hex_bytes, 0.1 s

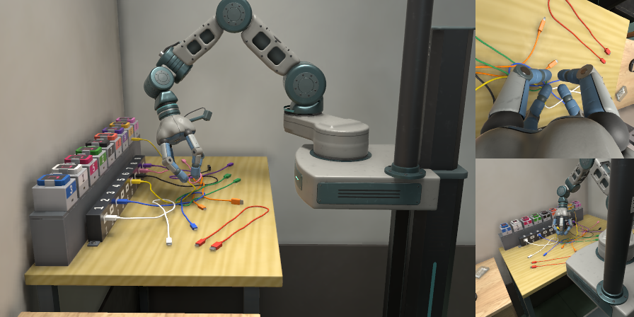R -130 394 1251, 32 86 -39, -66 -9 -74, 23, tips 0 -21 157, 21 0 157, 0 21 157, -21 0 157. Base. Camera 479, 0 27 96, 100 0 0

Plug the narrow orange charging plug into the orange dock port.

7ED7F481181C80C7E3DAE800800800800800800800800800800800800800800800
